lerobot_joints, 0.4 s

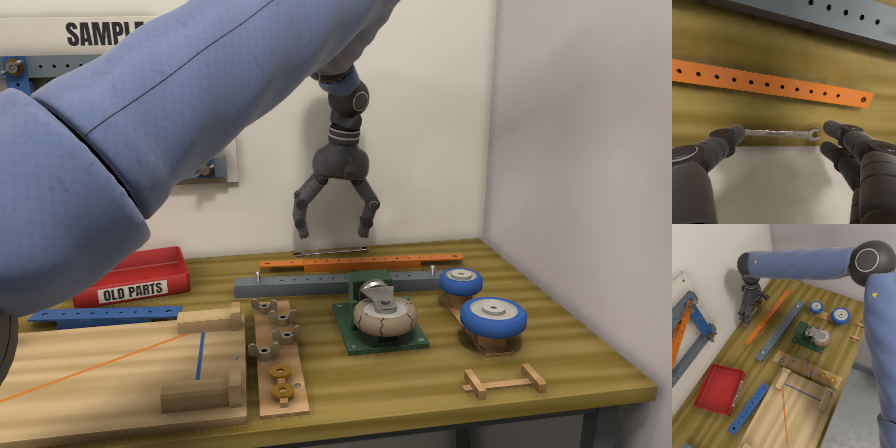R joints -35 129 9 80 -52 39 29, 774 -741 69, 13 9 -99, 13 98 11, 102, tips 0 -63 177, 15 61 178, -15 61 178. Torso joints 466. Base. Camera -316 -415 434, 91 -28 -30, -30 -95 -2
{"j1.pos": -34.6, "j2.pos": 128.9, "j3.pos": 9.1, "j4.pos": 80.2, "j5.pos": -52.4, "j6.pos": 38.6, "j7.pos": 29.1, "grip.pos": 67, "thumb_x.pos": 0.0, "thumb_y.pos": -63.3, "thumb_z.pos": 177.2, "index_x.pos": 15.2, "index_y.pos": 60.8, "index_z.pos": 178.4, "middle_x.pos": -15.2, "middle_y.pos": 60.8, "middle_z.pos": 178.4, "t1.pos": 466.3, "forward.pos": 0.0, "left.pos": 0.0, "turn_left.pos": 0.0}

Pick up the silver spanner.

{"j1.pos": -37.3, "j2.pos": 128.6, "j3.pos": 10.5, "j4.pos": 78.5, "j5.pos": -50.2, "j6.pos": 38.0, "j7.pos": 29.5, "grip.pos": 72, "thumb_x.pos": 0.0, "thumb_y.pos": -66.9, "thumb_z.pos": 176.8, "index_x.pos": 15.2, "index_y.pos": 65.2, "index_z.pos": 178.6, "middle_x.pos": -15.2, "middle_y.pos": 65.2, "middle_z.pos": 178.6, "t1.pos": 466.3, "forward.pos": 0.0, "left.pos": -0.1, "turn_left.pos": 0.0}
